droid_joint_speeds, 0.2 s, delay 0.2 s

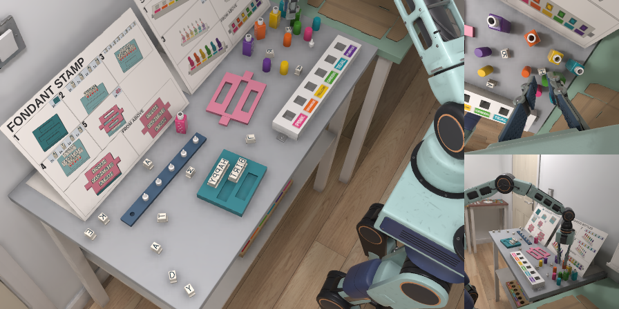R joints 34 60 5 58 -5 62 -71, 589 -342 99, 0 0 -100, 67 -74 1, 23. Torso joints 411. Base. Camera 75 722 1156, 30 -45 -84, -83 -55 0

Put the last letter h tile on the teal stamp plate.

[-0.01, 0.10, 0.00, -0.01, 0.00, -0.08, 0.01, 0.83, 0.000, 0.000, 0.000, 0.00]
